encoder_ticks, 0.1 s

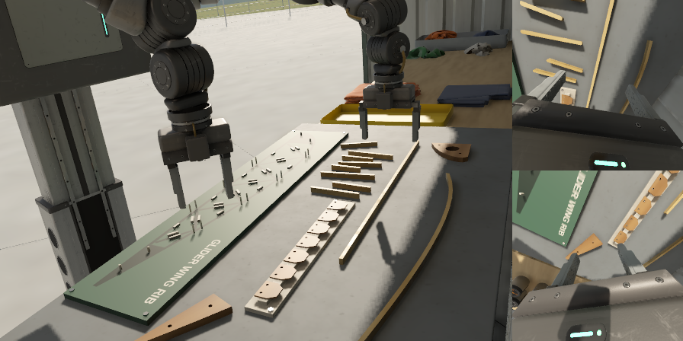R joints 104 -9 -131 82 -48 20 -148, 534 -1 200, 0 0 -100, 49 87 0, 70. L joints 88 52 -117 65 -64 10 34, 540 545 142, 0 0 -100, 95 30 0, 110. Torso joints 909. Base. Camera 1123 -373 498, -72 60 -36, 67 73 -13
3234,1949,556,2975,1497,2276,363,70,3053,2641,718,2793,1322,2167,2430,110,909,0,0,2048

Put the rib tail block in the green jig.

3147,2004,599,2950,1439,2198,526,53,3052,2641,717,2793,1323,2168,2430,110,909,0,0,2048
